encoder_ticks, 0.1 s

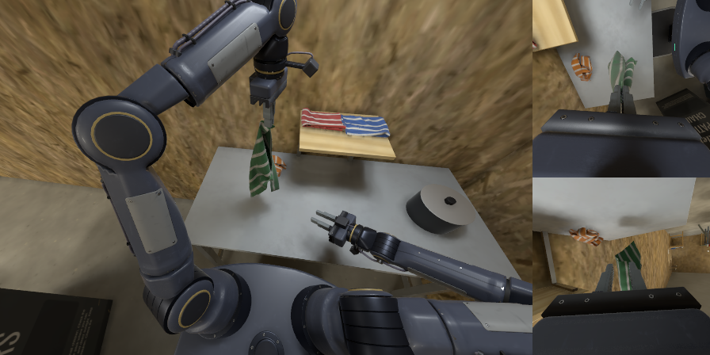R joints 83 56 55 137 56 13 -163, 363 -137 174, 49 80 -34, -85 52 0, 27. L joints -23 31 21 55 -27 108 110, 462 60 502, 0 0 -100, -96 28 0, 3. Torso joints 583. Base. Head 8 52. Camera 47 9 790, 61 9 -79, 14 -99 0
2989,2682,2672,3611,2687,2199,191,27,1787,2402,2282,2672,1744,3278,3302,3,583,0,0,2048,2140,2639

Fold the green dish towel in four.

2989,2682,2672,3611,2687,2199,191,27,1775,2403,2258,2666,1754,3278,3402,0,583,0,0,2048,2138,2639
